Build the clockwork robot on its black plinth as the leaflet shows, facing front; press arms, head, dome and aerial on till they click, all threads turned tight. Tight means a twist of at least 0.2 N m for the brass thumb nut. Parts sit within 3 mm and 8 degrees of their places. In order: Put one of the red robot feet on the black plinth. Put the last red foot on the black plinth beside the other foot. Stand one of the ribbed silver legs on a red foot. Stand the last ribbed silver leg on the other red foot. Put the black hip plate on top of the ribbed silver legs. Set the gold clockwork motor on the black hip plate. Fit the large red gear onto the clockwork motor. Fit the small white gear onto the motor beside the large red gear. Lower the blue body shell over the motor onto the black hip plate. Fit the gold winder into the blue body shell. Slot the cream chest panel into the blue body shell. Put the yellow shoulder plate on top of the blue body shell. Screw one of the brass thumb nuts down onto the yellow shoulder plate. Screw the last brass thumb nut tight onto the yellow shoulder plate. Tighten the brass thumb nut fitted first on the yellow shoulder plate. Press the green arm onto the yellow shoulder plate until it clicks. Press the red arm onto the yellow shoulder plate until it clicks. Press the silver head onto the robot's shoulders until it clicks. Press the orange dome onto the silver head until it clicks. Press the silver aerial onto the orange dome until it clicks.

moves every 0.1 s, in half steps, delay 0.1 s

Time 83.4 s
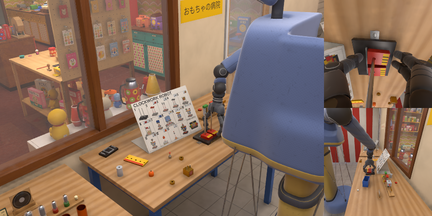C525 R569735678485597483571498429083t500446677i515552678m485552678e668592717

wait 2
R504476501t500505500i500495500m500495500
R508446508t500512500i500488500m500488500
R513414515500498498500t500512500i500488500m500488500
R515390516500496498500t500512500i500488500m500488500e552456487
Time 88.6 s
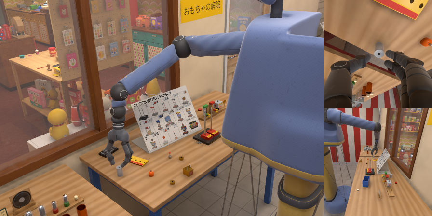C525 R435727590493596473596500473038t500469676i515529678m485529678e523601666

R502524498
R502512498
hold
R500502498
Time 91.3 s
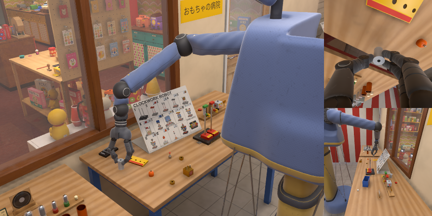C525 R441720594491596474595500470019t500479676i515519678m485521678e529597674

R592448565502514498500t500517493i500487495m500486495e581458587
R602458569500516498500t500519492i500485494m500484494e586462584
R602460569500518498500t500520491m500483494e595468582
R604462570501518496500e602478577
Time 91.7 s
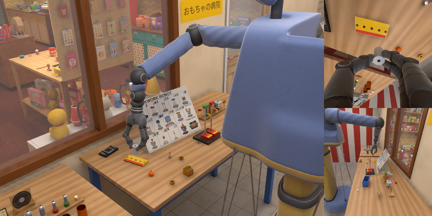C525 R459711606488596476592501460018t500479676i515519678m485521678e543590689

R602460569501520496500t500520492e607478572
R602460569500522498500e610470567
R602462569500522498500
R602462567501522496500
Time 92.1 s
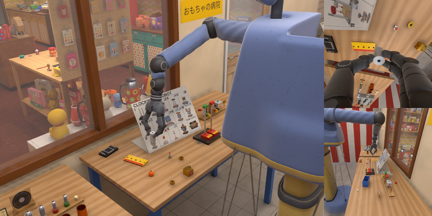C525 R482701622485597479584501445018t500479676i515519678m485521678e567585706

R602460569501524496500
R604462570500524498500
R604462570500524498500e636468536
R602460569500524498500e641466531
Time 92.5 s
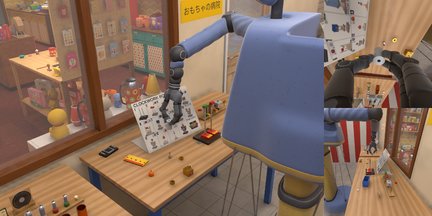C525 R508691639481597482571501429018t500479676i515519678m485521678e604578719

R602460567500522498500e645476521
R602462569500522500500e655478513
R602462569498522500500
R602462569498520498500
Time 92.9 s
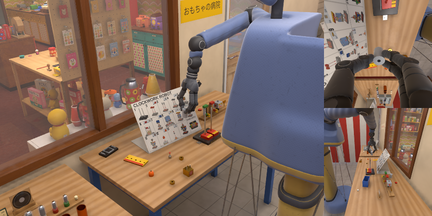C525 R530682655477596485557501418018t500479676i515519678m485521678e638573722

R600468567500518498500
R598472566500516500500e653496474
R597482564498514500500e647502464
R584500555498512498500e620514467
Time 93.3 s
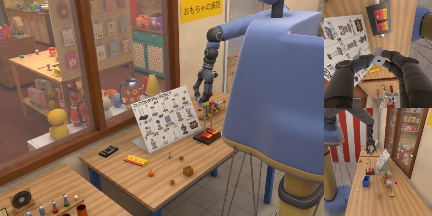C525 R550676668475596487548500412018t500479676i515519678m485521678e664573718

R566516543500510498500e590520471
R539526527t500518493m500485495e551508482
R518532510500504498500t500516494i500487495m500486495
R505520503
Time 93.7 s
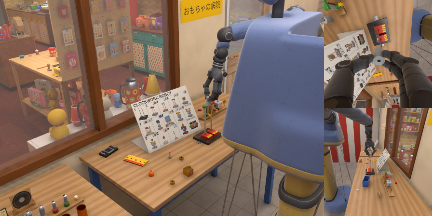C525 R562680676475596488542499409018t500479676i515519678m485521678e685576712

R502510498
Rt500514495i500489496m500488496
hold
hold
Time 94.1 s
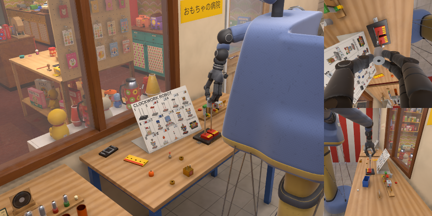C525 R563682677475596488541499409019t500479676i515519678m485521678e685576712

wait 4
R499500496
hold
R499500496
hold
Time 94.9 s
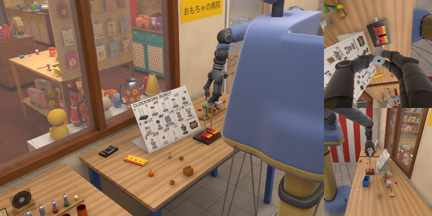C525 R562682677475596488541499409019t500479676i515519678m485521678e685576712

hold
R511500506501500496500
R519502514501500494500
R518508512501500494500
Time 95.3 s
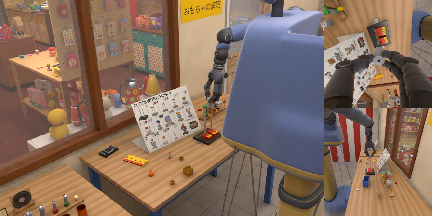C525 R564682678477597488541499409019t500479676i515519678m485521678e685576712

R511514506
R504514501
R500510498
R499510496
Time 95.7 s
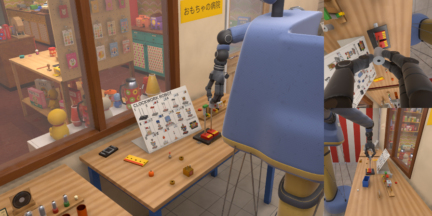C525 R566684680479597489541498409019t500479676i515519678m485521678e686577712

R497512495
hold
hold
hold
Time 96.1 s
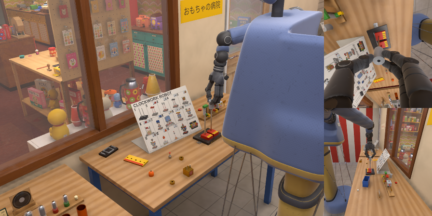C525 R566686679479597489541498409019t500479676i515519678m485521678e685578712

hold
R500504498
R502508498
R501510496
R501510496
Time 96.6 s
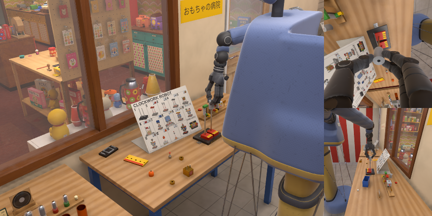C525 R566687680479597489541498409019t500479676i515519678m485521678e685578712

R501510496
R501510496
R498510498
R498510498
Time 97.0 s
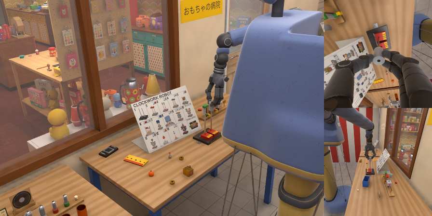C525 R566689680479597489541498409019t500479676i515519678m485521678e684579712

Rm500489497
R501502496
hold
Rt500514495m500488496
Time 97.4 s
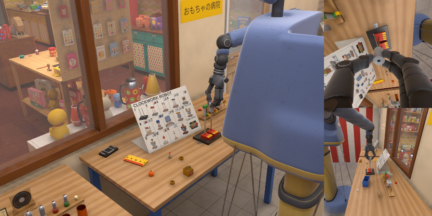C525 R566690680479597489541498409019t500479676i515519678m485521678e684579712

R498504498
R498520498
R499542496
R499568496t500516494i500487495m500487496e485514505
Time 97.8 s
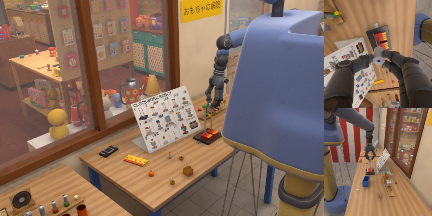C525 R566692680479597489541498409019t500479676i515519678m485521678e684580712

R497586495t500518493i500485494m500485495
R497592495t500520491i500484493m500484494
R499588496t500520492
R499574496
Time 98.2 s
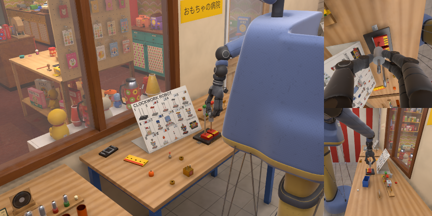C525 R566712680480597489541498409018t500479676i515519677m485521678e678586714

R497560495
R497544495
R495528495
R495512495
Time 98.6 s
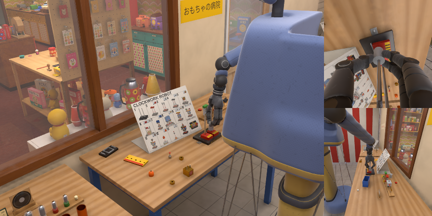C525 R566724680480597489541498409018t500479676i515519677m485520678e675591715

R495504495
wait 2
Rt500510497i500492498m500492498
R495500495t500499500i500499500m500499500
Rt500498500i500501500m500501500e498494502
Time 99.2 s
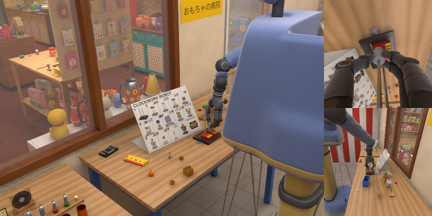C525 R566725680480597489541499409019t500478676i515519677m485521678e675591715

Rt500498500i500503500m500503500
Rt500497500i500503500m500504500
Rt500495500i500505500m500506500
Rt500495500i500506500
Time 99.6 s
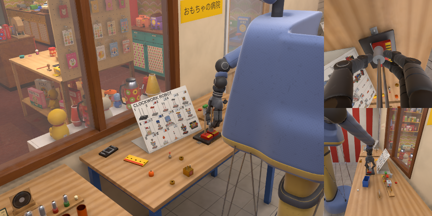C525 R566725680479597489541499409028t500473676i515524678m485525678e675590715

Rt500497500
R501496496t500498500i500504500m500503500
R506474499i500502500
R515450505t500499500
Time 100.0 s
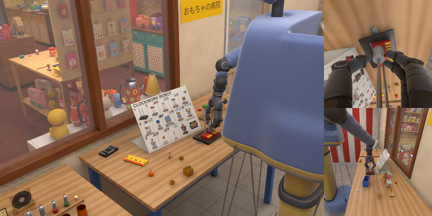C525 R566722680479597489541499409037t500470677i515529678m485529678e676589715

R535432518
R555420528
R572414536
R579410542
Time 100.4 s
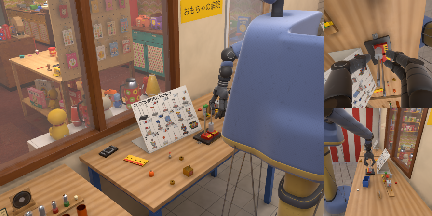C525 R577705686478597489541499409037t500469677i515530678m485529678e695583707

R579412540
R575418539
R564432534
R551450529
